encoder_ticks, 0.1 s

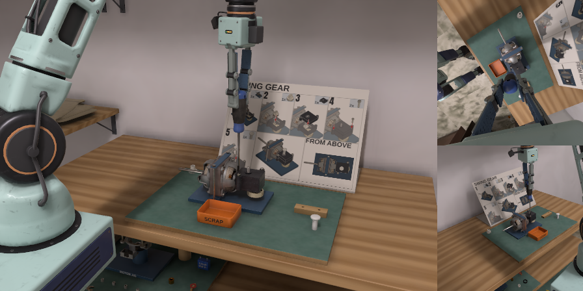R joints 31 24 10 81 -4 75 -93, 507 -208 299, -1 1 -100, 95 -30 -1, 31. Torso joints 400. Base. Camera -453 -464 533, 90 29 -34, 30 -95 0
2399,2324,2160,2975,2004,2906,985,31,400,0,0,2048

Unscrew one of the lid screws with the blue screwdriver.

2358,2323,2100,2967,2034,2910,1295,1,400,0,0,2048
